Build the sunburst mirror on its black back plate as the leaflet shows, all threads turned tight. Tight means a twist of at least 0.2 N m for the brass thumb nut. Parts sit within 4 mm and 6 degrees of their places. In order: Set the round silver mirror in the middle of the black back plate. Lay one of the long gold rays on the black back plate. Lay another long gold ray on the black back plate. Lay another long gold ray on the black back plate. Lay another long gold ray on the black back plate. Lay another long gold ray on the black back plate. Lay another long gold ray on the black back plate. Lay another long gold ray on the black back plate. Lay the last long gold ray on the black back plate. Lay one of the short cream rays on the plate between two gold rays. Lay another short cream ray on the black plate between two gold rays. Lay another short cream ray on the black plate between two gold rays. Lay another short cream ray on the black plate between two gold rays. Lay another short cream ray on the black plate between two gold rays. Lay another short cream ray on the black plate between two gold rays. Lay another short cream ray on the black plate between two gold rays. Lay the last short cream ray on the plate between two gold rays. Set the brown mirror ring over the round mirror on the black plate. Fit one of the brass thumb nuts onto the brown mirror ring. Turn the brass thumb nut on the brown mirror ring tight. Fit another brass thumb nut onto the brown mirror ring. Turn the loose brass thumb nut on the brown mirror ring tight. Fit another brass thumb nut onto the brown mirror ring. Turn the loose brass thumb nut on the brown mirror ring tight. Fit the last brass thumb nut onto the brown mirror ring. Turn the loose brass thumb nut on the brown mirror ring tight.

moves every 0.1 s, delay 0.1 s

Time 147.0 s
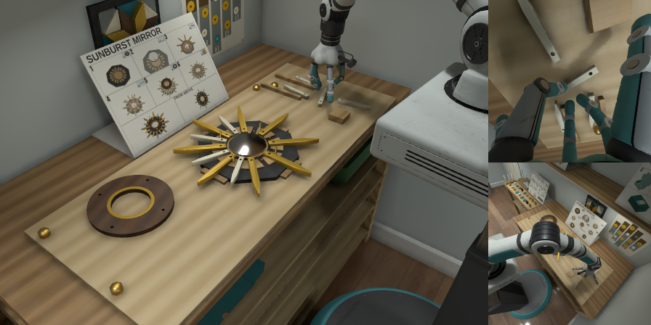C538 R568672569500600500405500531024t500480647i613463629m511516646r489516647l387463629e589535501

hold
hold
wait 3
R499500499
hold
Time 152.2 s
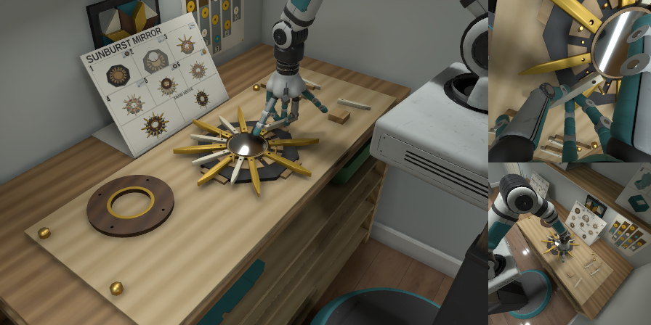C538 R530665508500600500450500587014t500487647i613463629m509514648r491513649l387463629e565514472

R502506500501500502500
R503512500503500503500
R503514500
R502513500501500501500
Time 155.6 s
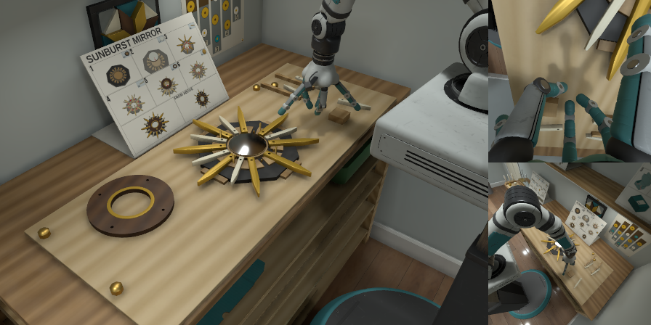C538 R557667528498600502490497599023t500481646i613463629m511516647r489516646l387463629e580514483

R540499529499517499500
R540499529499517500500
R540500528500517500500
R540501528500517499500
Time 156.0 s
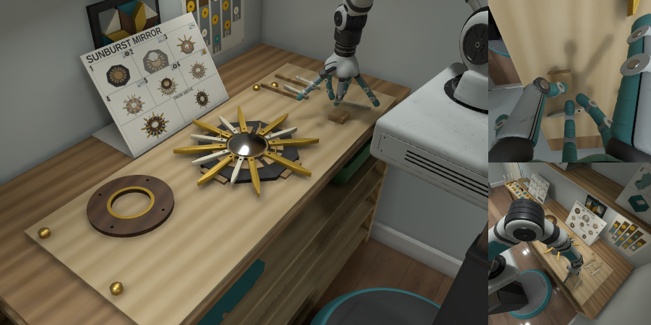C538 R575667541499600501516499599023t500481646i613463629m511516647r489516646l387463629e590516490

R539503527499517499500
R535506525500516500500
R526509519500513500500
R517512512500509499500
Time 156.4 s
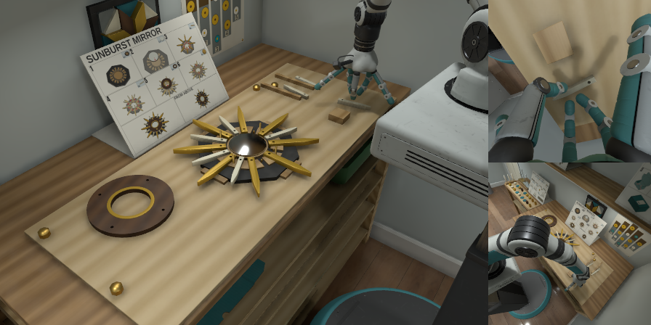C538 R591669553499600500540500592023t500481646i613463629m511516647r489516646l387463629e600521496

R508508505500505499500
hold
R500499499501500500500
hold
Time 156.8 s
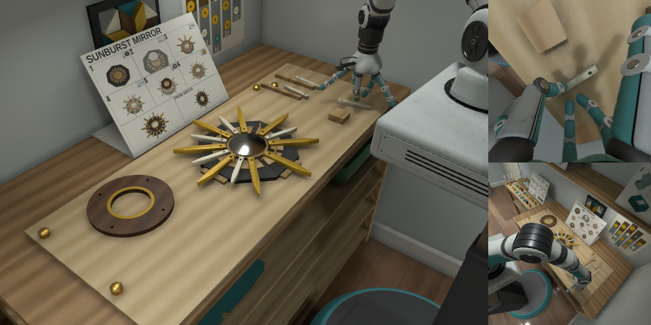C538 R594672555500600500546500589023t500481646i613463629m511516647r489516646l387463629e602525499

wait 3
R500499498
R499498498
hold
R500499499
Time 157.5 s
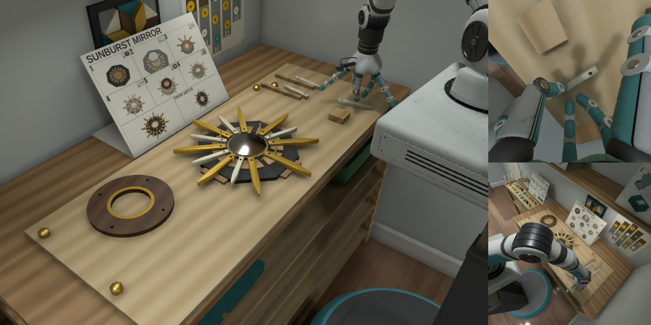C538 R594672555500600500546500589023t500481646i613463629m511516647r489516646l387463629e602524498

hold
hold
R500508499
R500515498
R500516499
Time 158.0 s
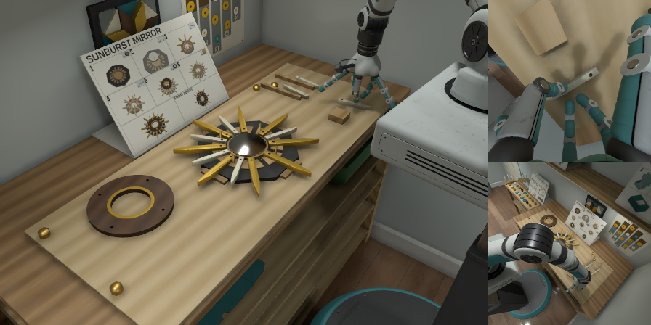C538 R593675555500600500546500589023t500481646i613463629m511516647r489516646l387463629e602526499

R500512499
R500506498
hold
hold
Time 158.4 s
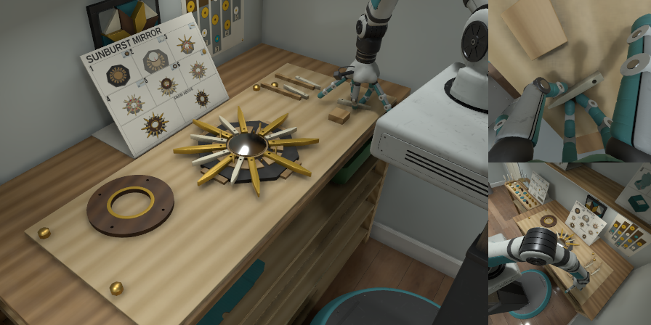C538 R593679555500600500546500589023t500481646i613463629m511516647r489516646l387463629e601530501

Rt500503500m499498500r501498500
Rt500504500
Rm499498500r501498500
Rt500504500m498498500r501498500
Rt500504500r501498500
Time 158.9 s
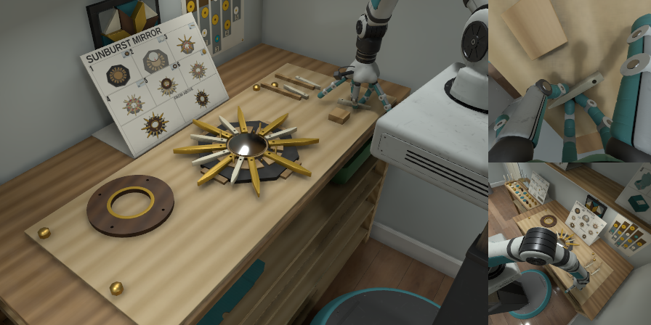C538 R593679555500600500546500589019t500484646i613463629m511514647r490514646l387463629e601529501

Rt500504499r501498500
Rt500504499m499498500
Rr501498500
hold
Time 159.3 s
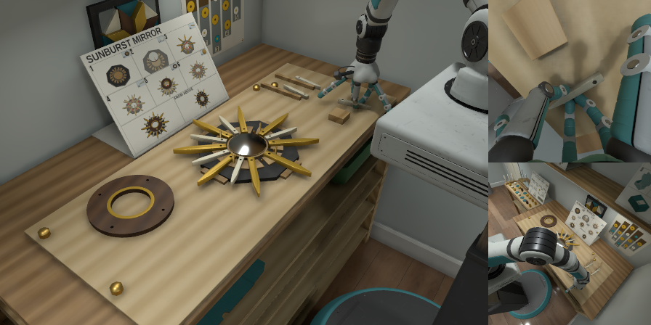C538 R593679555500600500546500589015t500487647i613463629m509513648r490513647l387463629e601529501

hold
hold
R497489496t500504499
R493478490500499500500
R483474479500497500500
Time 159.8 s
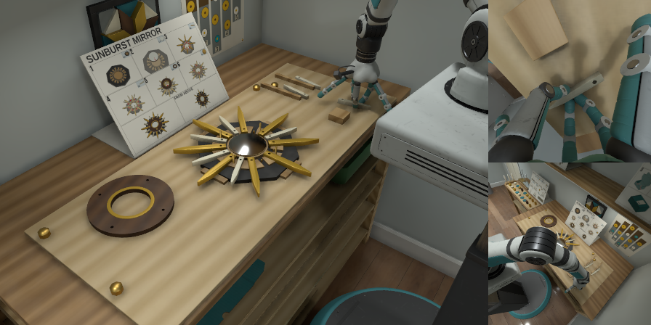C538 R593677554500600500546500589015t500487647i613463629m509513648r490513648l387463629e601528500

R474477468500496500500
R467482462500496500500
R465488459500497500500
R465493458499497500500
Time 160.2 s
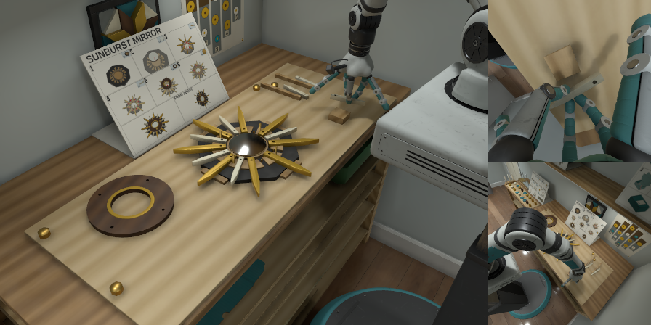C538 R582668542500600501541499591015t500488648i613463629m509514648r491514648l387463629e595517492

R465496458499496500500
R465498458500496501500
R465499458500497501500
R465499458499497500500
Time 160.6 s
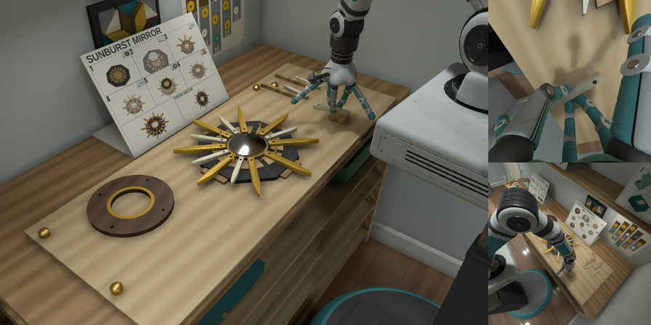C538 R566666524500600501536499593015t500488648i613463629m509514648r491514648l387463629e585511483

R465499458499496500500
R465499458500496501500
R466499458500496501500
R466499459499497501500
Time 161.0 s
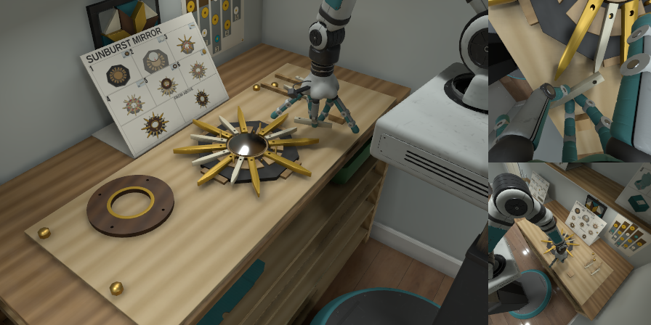C538 R550666505500600501531499595015t500488648i613463629m509514648r491514648l387463629e574509474

R467499462499497501500
R474499469500497500500
R481499477500498500500
R490499487499499501500
